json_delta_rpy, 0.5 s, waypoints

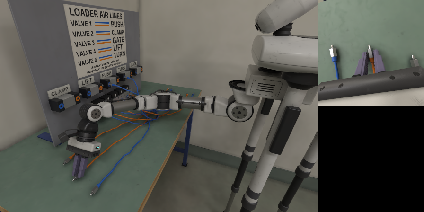R 736 479 15, -3 50 -87, 100 6 0, 15. Base. Camera 304 758 503, 36 -82 -44, -91 -41 2

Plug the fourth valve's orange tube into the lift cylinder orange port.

{"arm": {"position": {"x": -0.5, "y": -2.0, "z": 11.0}, "rotation": {"roll": -0.7, "pitch": 0.3, "yaw": -0.7}, "grip": 0.00}, "base": {"forward": 0.1, "left": 0.0, "turn_left": 0.0}}
